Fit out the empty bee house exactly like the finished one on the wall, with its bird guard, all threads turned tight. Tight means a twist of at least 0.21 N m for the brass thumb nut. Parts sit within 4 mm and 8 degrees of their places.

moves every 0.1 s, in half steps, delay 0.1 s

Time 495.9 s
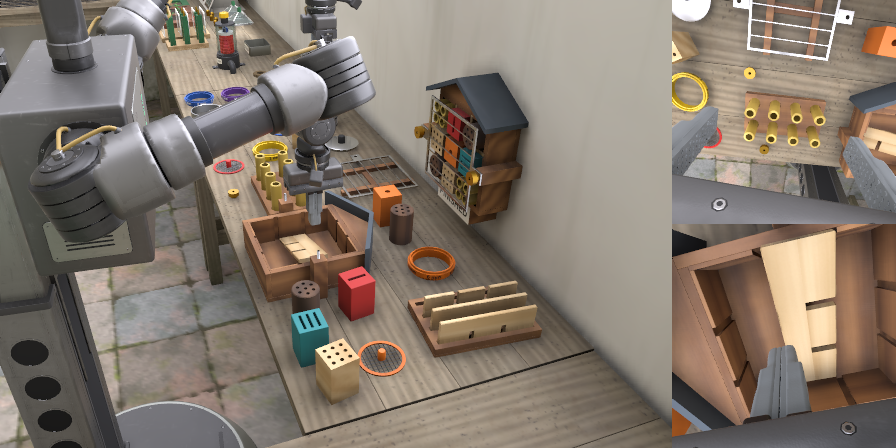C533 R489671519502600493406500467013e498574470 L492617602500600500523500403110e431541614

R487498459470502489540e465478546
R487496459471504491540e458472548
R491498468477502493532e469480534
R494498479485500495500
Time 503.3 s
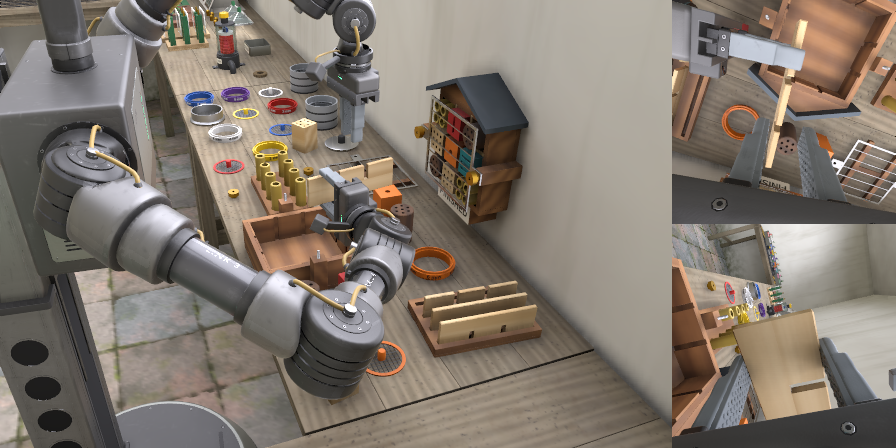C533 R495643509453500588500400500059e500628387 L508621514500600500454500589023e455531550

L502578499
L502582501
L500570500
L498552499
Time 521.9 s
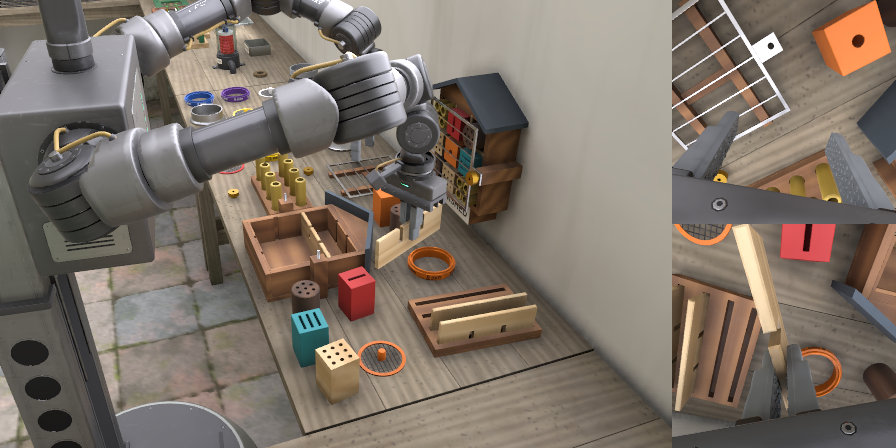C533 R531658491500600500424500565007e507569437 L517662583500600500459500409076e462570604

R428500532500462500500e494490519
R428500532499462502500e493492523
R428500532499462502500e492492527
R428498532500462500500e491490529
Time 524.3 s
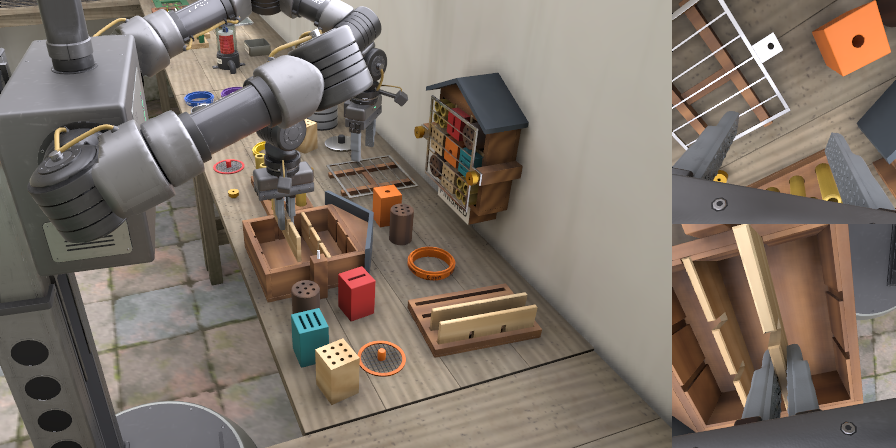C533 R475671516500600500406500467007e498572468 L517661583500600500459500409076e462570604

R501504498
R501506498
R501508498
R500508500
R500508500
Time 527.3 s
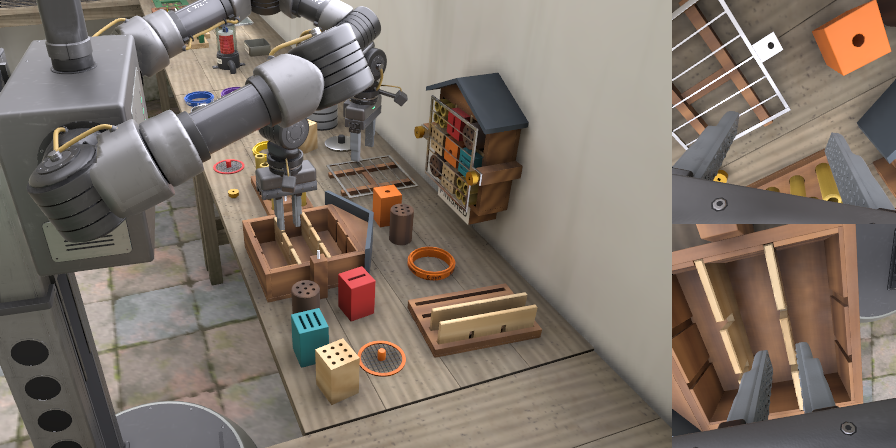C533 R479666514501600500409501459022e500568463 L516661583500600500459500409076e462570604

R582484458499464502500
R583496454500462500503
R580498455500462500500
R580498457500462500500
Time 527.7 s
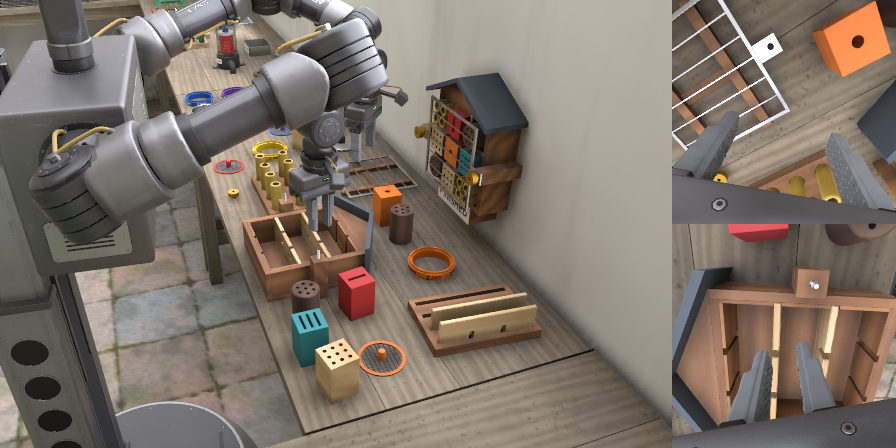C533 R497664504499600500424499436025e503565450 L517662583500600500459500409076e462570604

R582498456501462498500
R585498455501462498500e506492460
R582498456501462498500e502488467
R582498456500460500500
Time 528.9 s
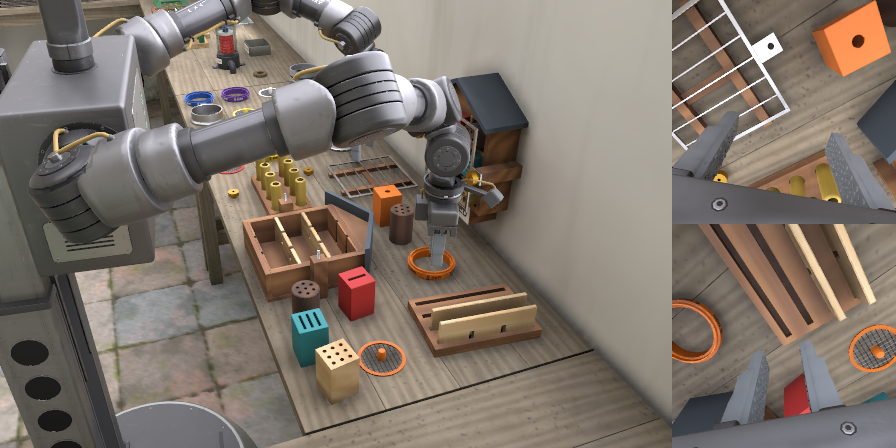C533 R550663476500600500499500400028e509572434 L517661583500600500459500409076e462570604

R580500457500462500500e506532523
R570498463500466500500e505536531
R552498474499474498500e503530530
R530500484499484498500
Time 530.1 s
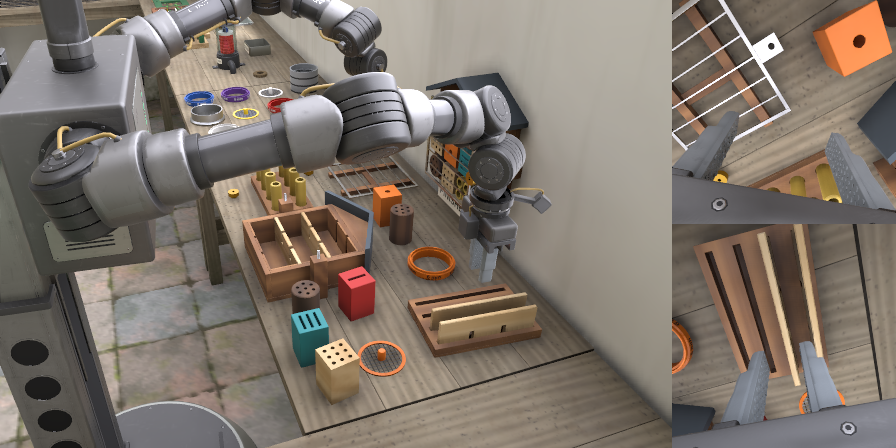C533 R561663466500600500525500403028e510576432 L517662583500600500459500409076e462570604

R465498492
R484498497
hold
hold
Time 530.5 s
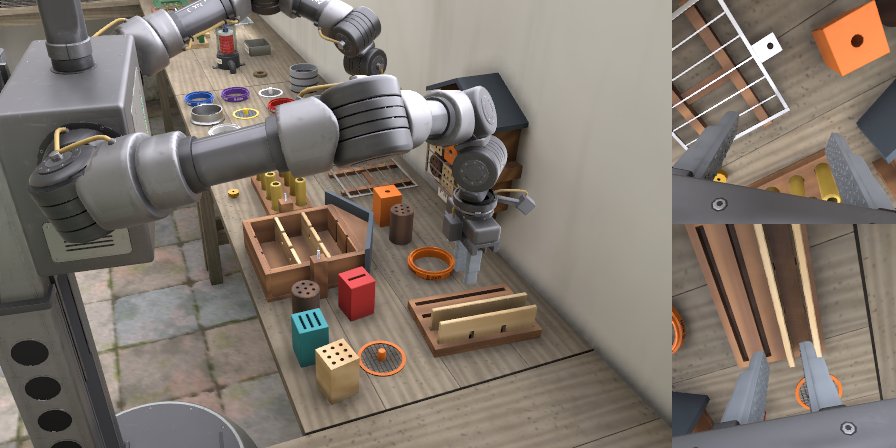C533 R557662465500600500525500403028e510575427 L517661583500600500459500409076e462570604

hold
R518502503
R537502509499502502500
R544502513
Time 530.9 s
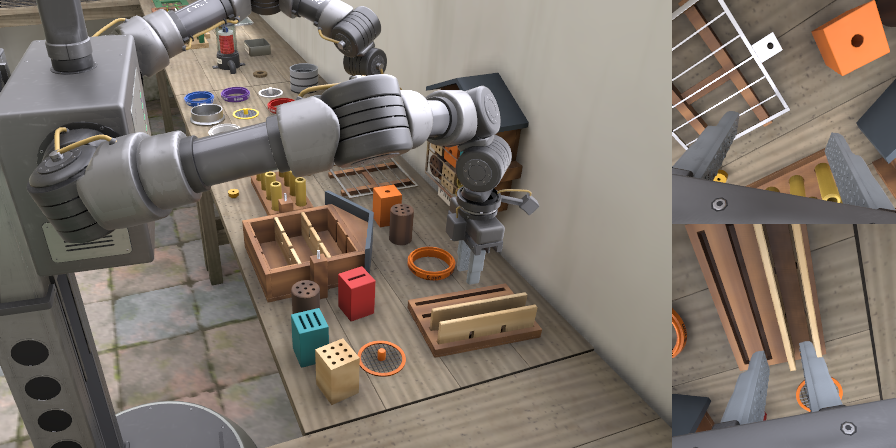C533 R560663465499600500525500403028e510577432 L516661583500600500459500409076e462570604

R540500512500500500500
R525500507
hold
hold
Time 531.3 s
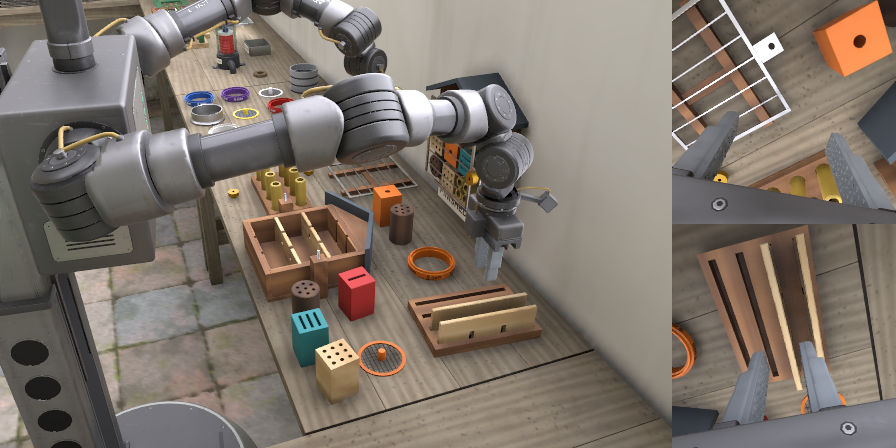C533 R566663467499600500525500403028e510580441 L517662583500600500459500409076e462570604

hold
R500516500
R500536500500500500494
R500562500
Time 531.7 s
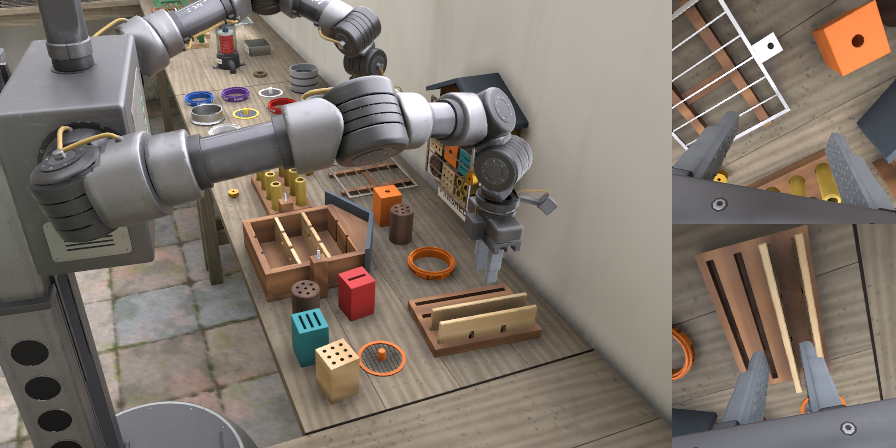C533 R566666467499600500525500403028e510582440 L517661583500600500459500409076e462570604

R501576498501500498500
R498580499e507562496
R500570500e505560504
R500554500e502544507
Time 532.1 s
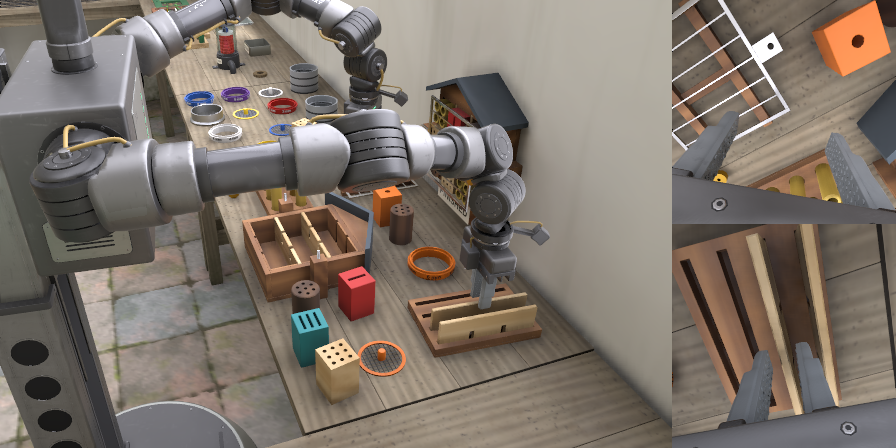C533 R566683467500600500525500403022e512594441 L517661583500600500459500409076e462570604

R500536500e499524504
R498520499
hold
R500500500
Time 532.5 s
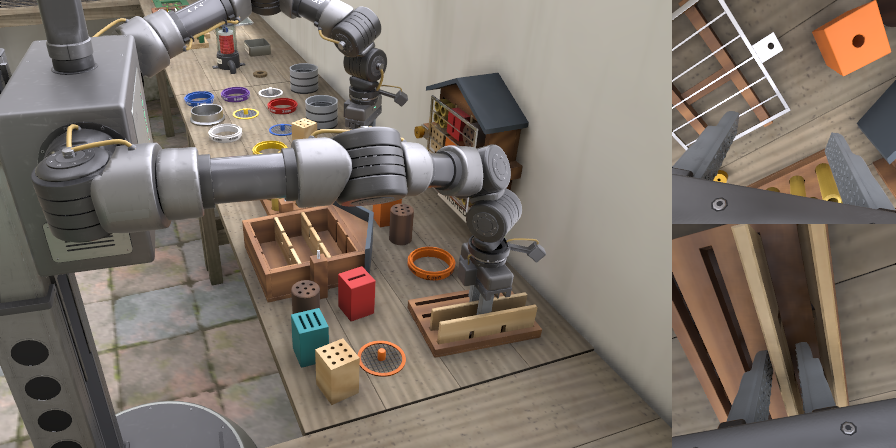C533 R566688467500600500525500403022e512598441 L517661583500600500459500409076e462570604

hold
R500500500500500500478
hold
hold
hold
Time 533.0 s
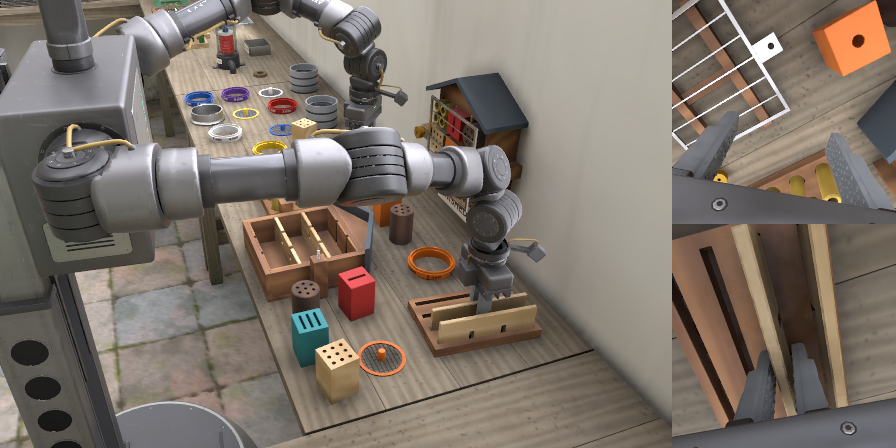C533 R566688467500600500525500403008e512598441 L517661583500600500459500409076e462570604

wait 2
R500496500
R500480500
R500458500
R498428499
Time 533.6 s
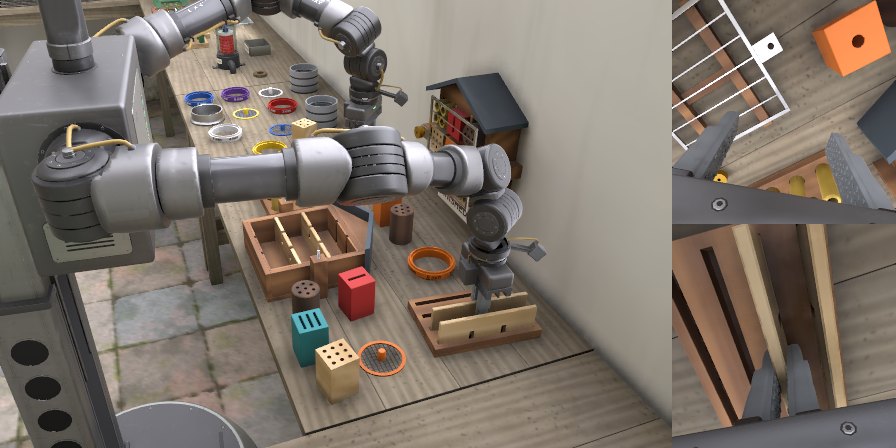C533 R566685467500600500525500403007e512595440 L517662583500600500459500409076e462570604

R498406501
R490398505
R479402515
R453430532499498502500
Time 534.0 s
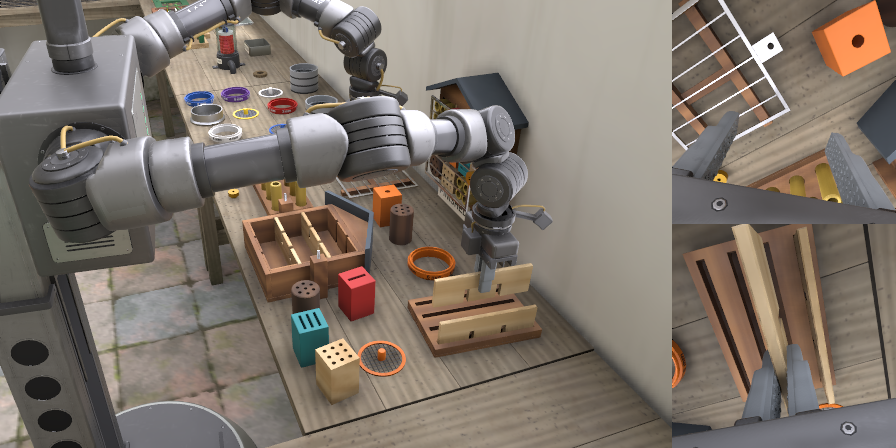C533 R565669467500600500525500403007e511584438 L517661583500600500459500409076e462570604

R427462547
R416484556500498500500e494464479
R413496559500496500500e492468491
R411500561e493480502
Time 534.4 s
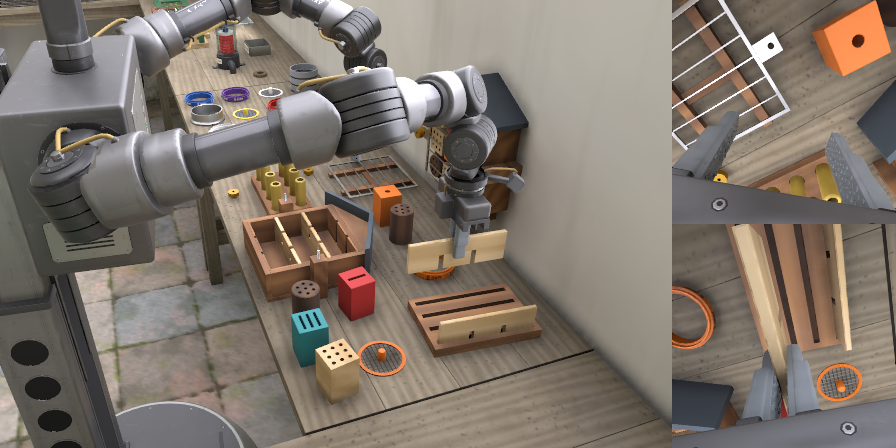C533 R550658478501600500526500404007e509572434 L517661583500600500459500409076e462570604

R411500561501498502500e497492511
R413500561501498502500e497496518
R413500559500496500500e491484529
R411500561500496500500e486476540
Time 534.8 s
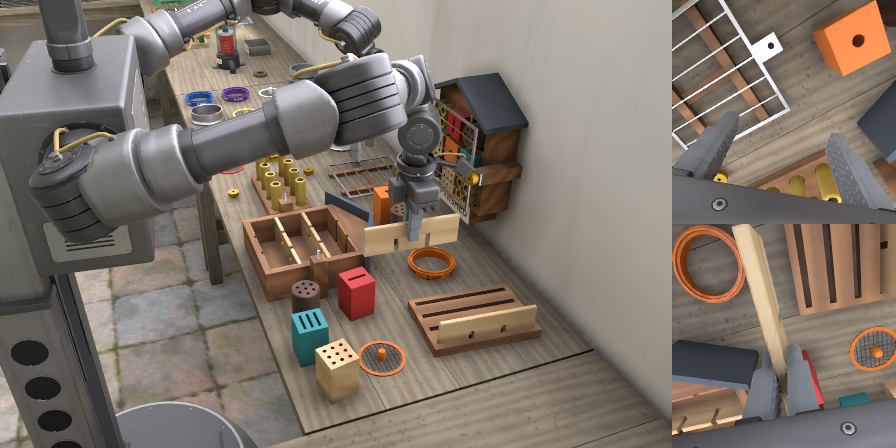C533 R531658491500600500528500404007e508570438 L517661583500600500459500409076e462570604

R411498561
R411500561499498502500
R413500559499496502500
R413500559
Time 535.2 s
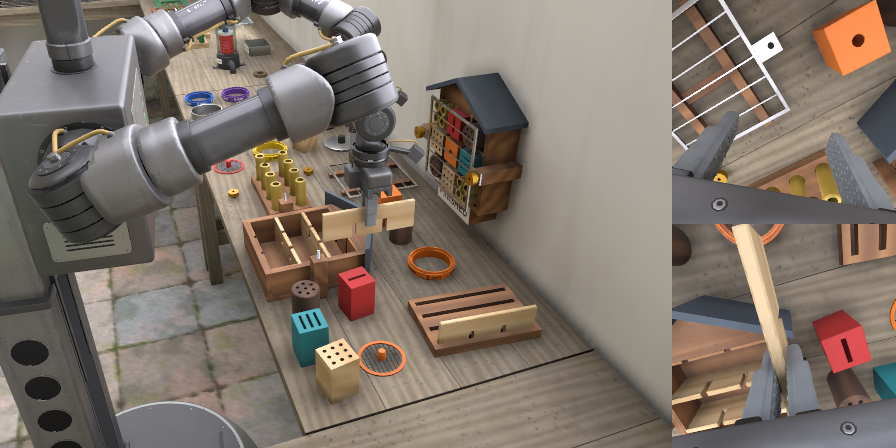C533 R512658504500600500530499405007e505568448 L516661583500600500459500409076e462570604

R411500559502498501500
R411498559502496501500
R413500559
R418508557500498500500
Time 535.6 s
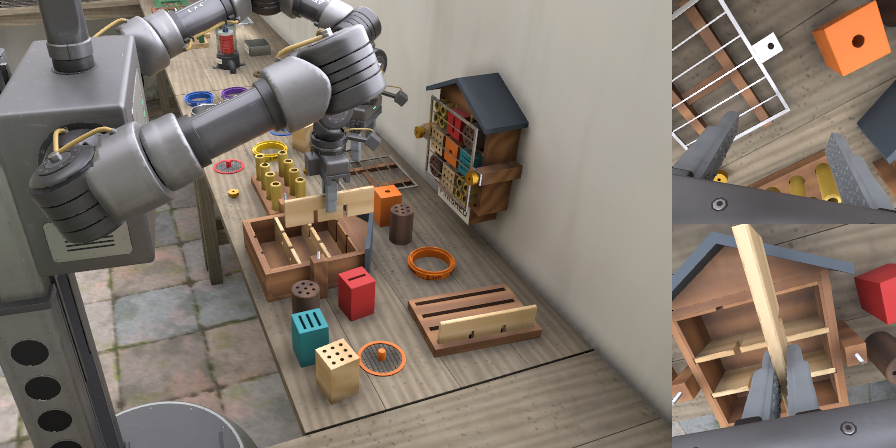C533 R493658517500600500533500405007e501568461 L517661583500600500459500409076e462570604

R426520551500498500500e472510565
R453534532
R479546513
R498546501
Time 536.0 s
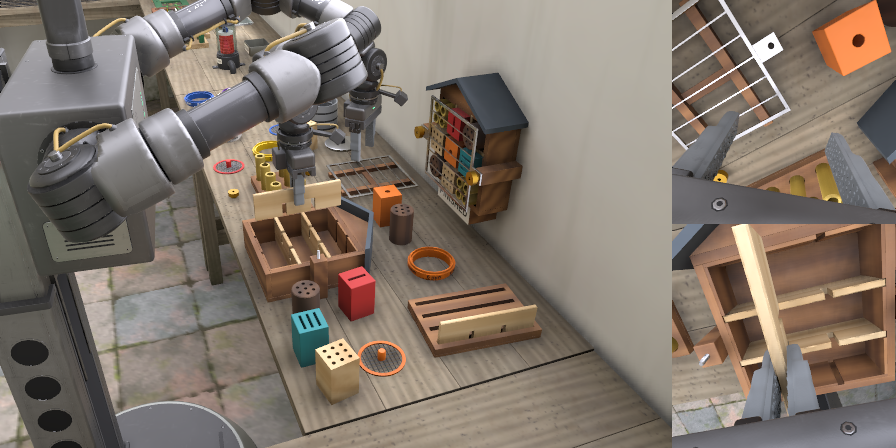C533 R480664526500600500534500406007e497573472 L516661583500600500459500409076e462570604

R502540499
R500522500
hold
hold
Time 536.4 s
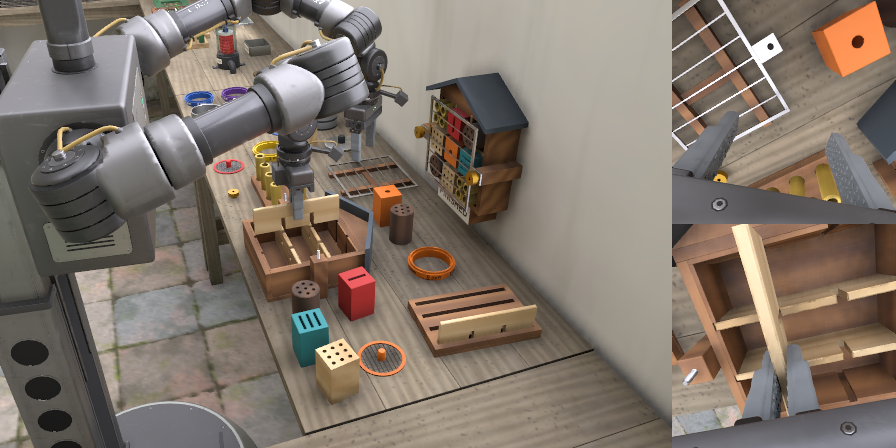C533 R480671526500600500533500406007e498577473 L517662583500600500459500409076e462570604

hold
hold
hold
hold
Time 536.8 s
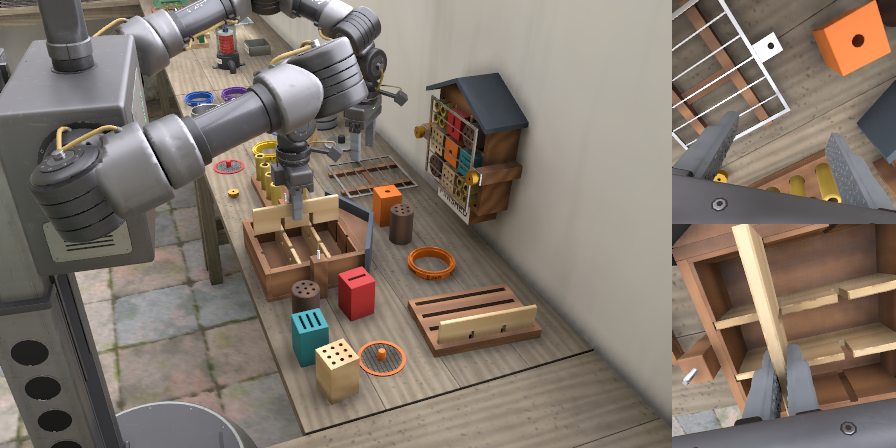C533 R480671526500600500533500406007e498577473 L517662583500600500459500409076e462570604

R500502500
R501506498
R501508498
R500508500
R500508500
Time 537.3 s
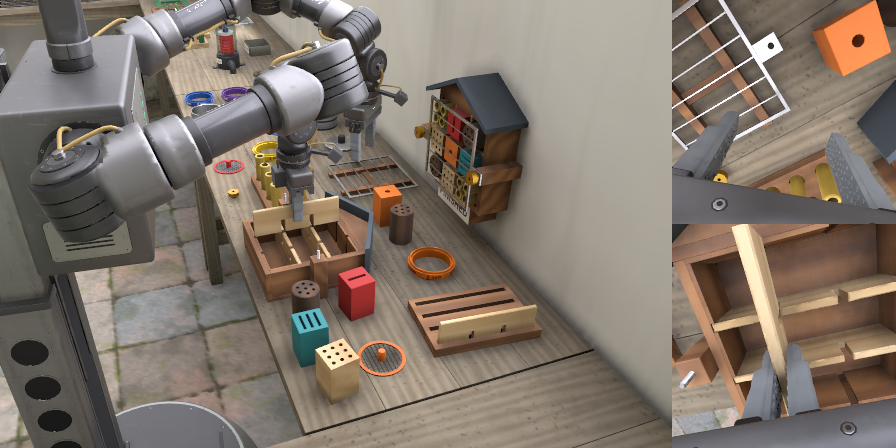C533 R480672526500600500533500406007e498578473 L517661583500600500459500409076e462570604

hold
R500504500499498502500
hold
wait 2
R498498499
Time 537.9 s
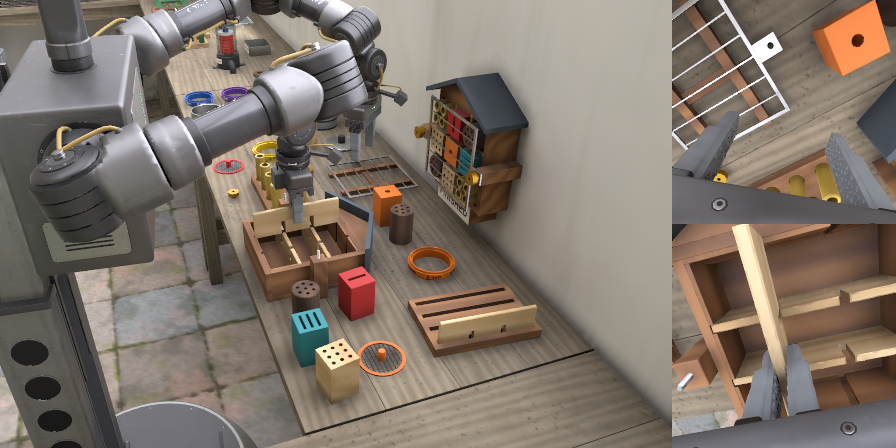C533 R480672526501600500534500406007e498578473 L516661583500600500459500409076e462570604

R498494499
hold
R501500498
R499504498
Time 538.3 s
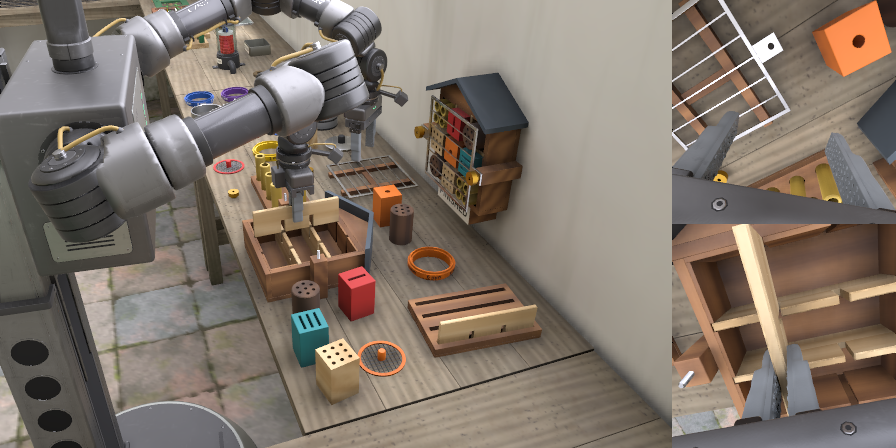C533 R480672526500600500534500406007e498578473 L517661583500600500459500409076e462570604

R500506500
R500506500
hold
hold
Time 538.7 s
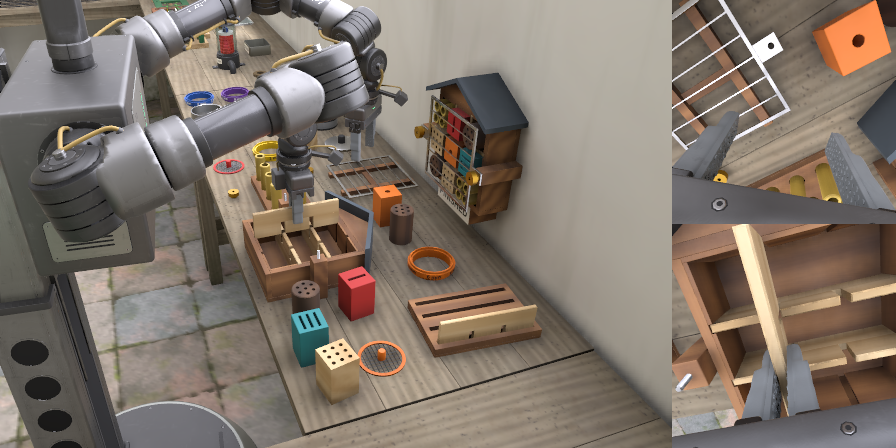C533 R480673526500600500534500406007e498579473 L517662583500600500459500409076e462570604

hold
hold
R500514500
R500530500
R500546500
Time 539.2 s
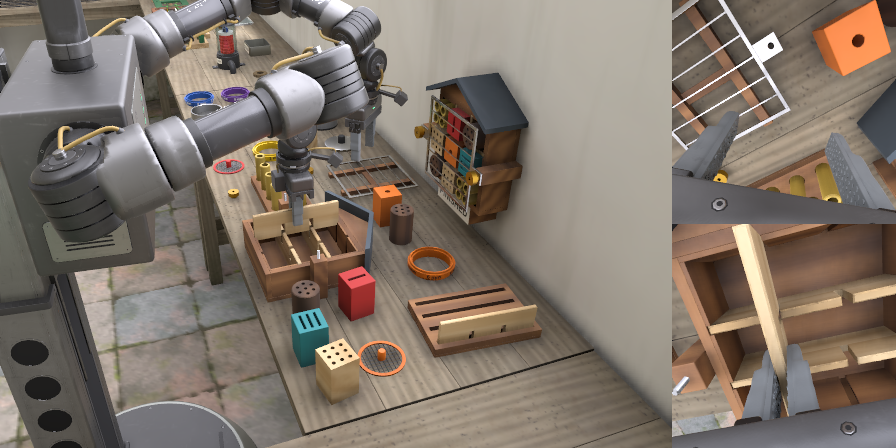C533 R480676526500600500534500406007e498581473 L517661583500600500459500409076e462570604

R501554498
R501548498
R501534498
R501518498
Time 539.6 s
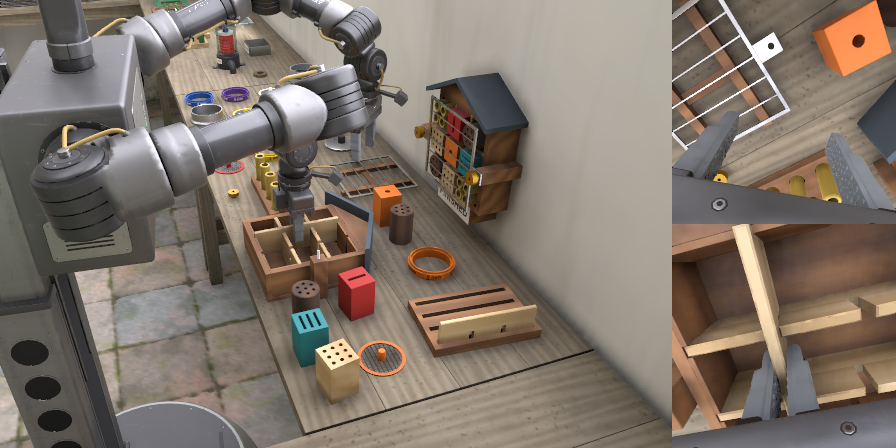C533 R480686526500600500534500406007e499588475 L517662583500600500459500409076e462570604

hold
hold
R501500498500500500515
hold
hold
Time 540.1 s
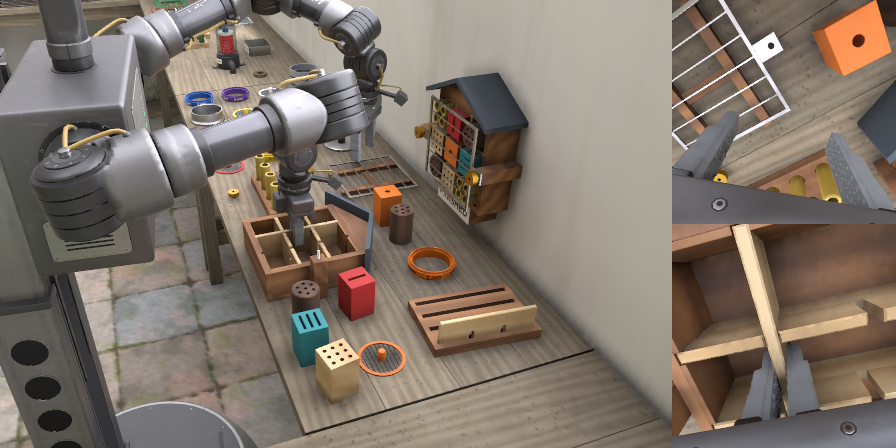C533 R480687526500600500534500406017e499589475 L517661583500600500459500409076e462570604

hold
R499496502
R499478502
R500454500
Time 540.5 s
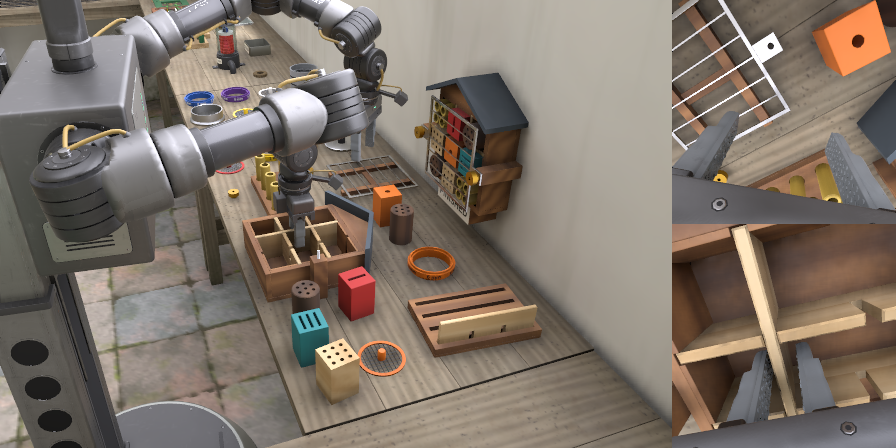C533 R480685526500600500534500406022e499588475 L517662583500600500459500409076e462570604

R501424498e495438488
R504406493
R530418476
R559444455500502500500
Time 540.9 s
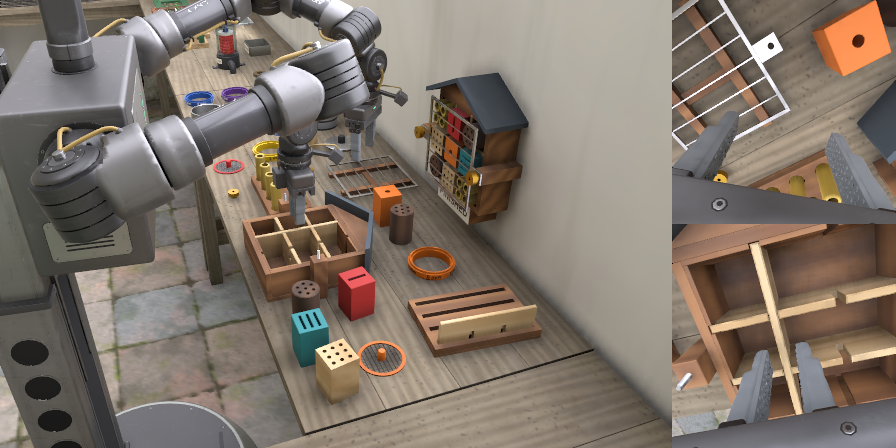C533 R482668524500600500534500406022e499574469 L516661583500600500459500409076e462570604

R581472439
R587490432500502500503
R588498430499504502500
R587498432
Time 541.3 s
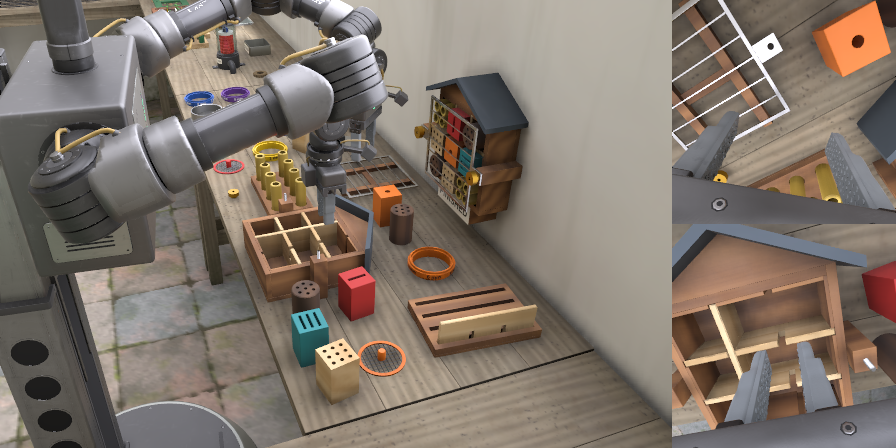C533 R500664510500600500532501405025e505571453 L517662583500600500459500409076e462570604

R590498431498504499500
R590498431e512492441
R590498431e509492444
R590498431501502498503
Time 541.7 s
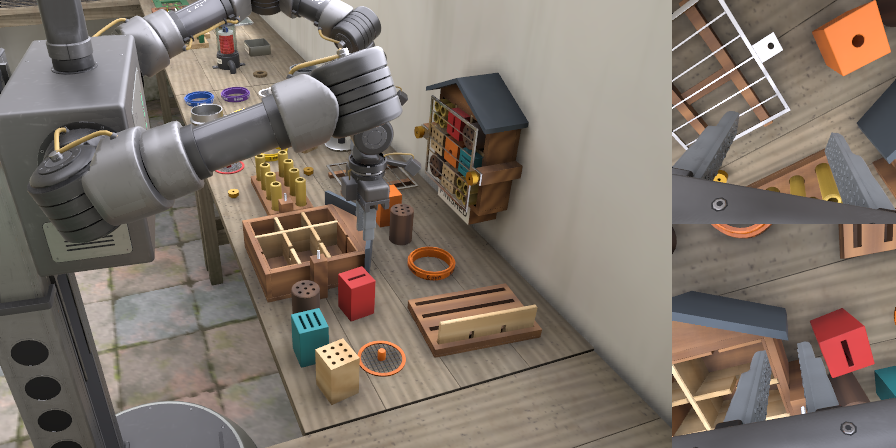C533 R520664495499600500530500405025e508571440 L517661583500600500459500409076e462570604

R589498433501504498500
R589496433
R587498432500502500500
R590498431500504500500
